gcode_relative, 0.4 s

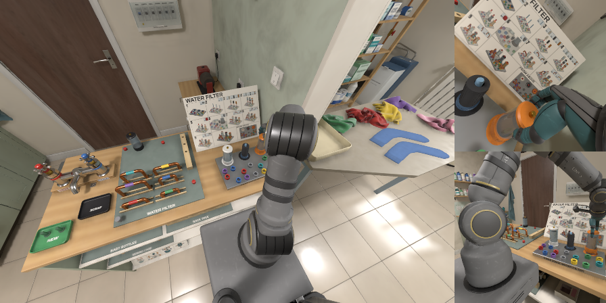R 472 -223 978, 0 0 -100, 100 -4 0, 43, tips 13 11 105, 18 67 105, 4 66 105. Base. Head -19 51. Camera 12 133 1544, 60 -20 -78, -32 -95 0

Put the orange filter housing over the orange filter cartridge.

G91 G1 X-0.2 Y1.2 Z-2.4 A0.1 B0.6 C-31.1 S27.8
M100 (thumb) 0.0 2.0 -1.0
M100 (index) -0.7 -1.1 0.0
M100 (middle) 0.3 -0.4 -1.0
